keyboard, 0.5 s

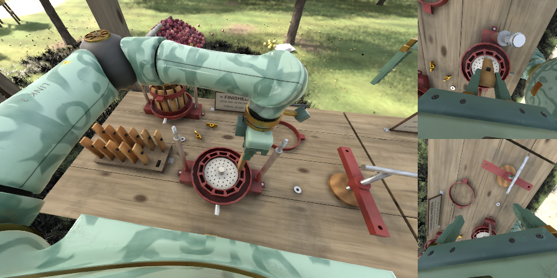R 440 195 270, 0 100 0, 43 0 -90, 110. L 105 338 207, -1 100 0, -15 0 -99, 29. Base. Head 9 54. Camera 1367, 0 81 59, 100 0 0

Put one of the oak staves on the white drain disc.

L> d12 f24 s6 x29
